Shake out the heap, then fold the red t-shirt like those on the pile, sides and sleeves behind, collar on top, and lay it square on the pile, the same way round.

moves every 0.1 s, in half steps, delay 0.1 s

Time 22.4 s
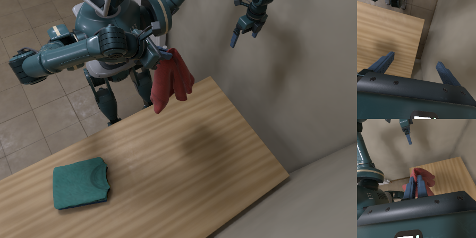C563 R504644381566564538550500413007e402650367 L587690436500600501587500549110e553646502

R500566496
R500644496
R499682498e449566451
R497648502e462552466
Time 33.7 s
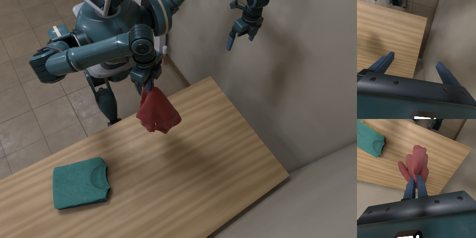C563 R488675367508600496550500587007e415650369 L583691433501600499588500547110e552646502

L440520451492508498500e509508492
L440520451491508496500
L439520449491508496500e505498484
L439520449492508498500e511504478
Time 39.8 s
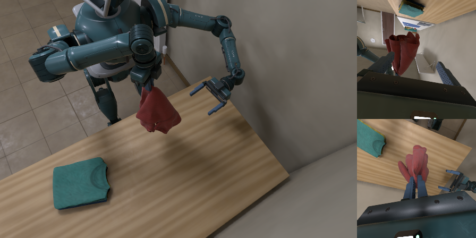C563 R488675367508600496550500587007e415650369 L538723377418513445555494417110e575714483

L489514509511510499500
L496510505
L499504503503502501500
hold
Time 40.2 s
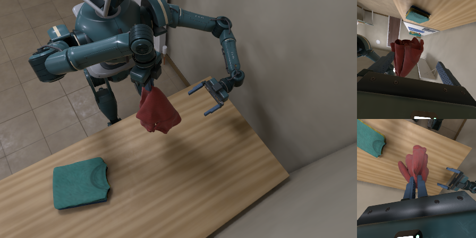C563 R488675367508600496550500587007e415650369 L536725379415517450550499414110e575714481

hold
L499500498500500500460
L500500491498504501500
L500502484499508503500
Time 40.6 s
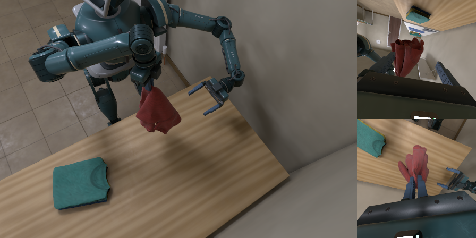C563 R488675367508600496550500587007e415650369 L536725379415517451550500413102e575714481

L501502477498514505500
L498504469497518506500
L494504464497522506500
L487504464498526508500
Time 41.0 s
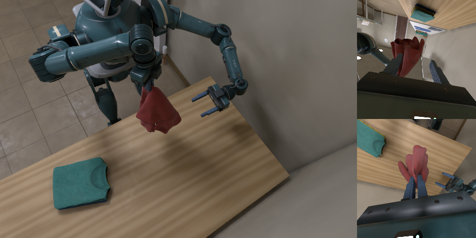C563 R488675367508600496550500587007e415650369 L536726374410514459541501409071e573716471

L480504468496526509500
L475502473496526509500
L469502478498524508500
L464502481497518506500
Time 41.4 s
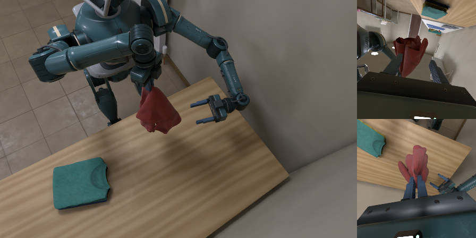C563 R488675367508600496550500587007e415650369 L531726367402506480520500402070e567718453

L458502482497510504500
L453502485
L450502489
L453502494
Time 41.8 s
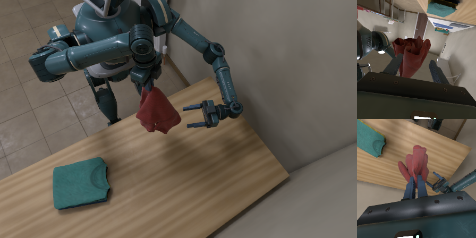C563 R488675367508600496550500587007e415650369 L522727363401504486514500401070e563720445

L464502497
L474500499
L486500499
hold
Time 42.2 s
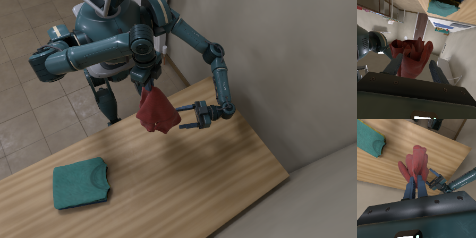C563 R488675367508600496550500587007e415650369 L514727363401504486514500401070e563721445

hold
hold
L496500500500500500485
L494500501500500500465
L494500501
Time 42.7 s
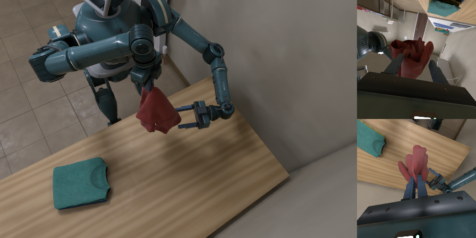C563 R488675367508600496550500587007e415650369 L514727363401504486514500401063e563721446

hold
hold
hold
hold
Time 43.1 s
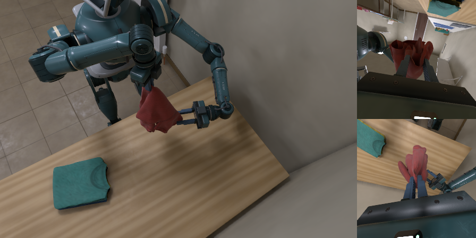C563 R488675367508600496550500587007e415650369 L513727363401504486514500401035e563721446

L500500500500500500490
L500500500500500500490
L500500500500500500490
L500500500500500500490
hold
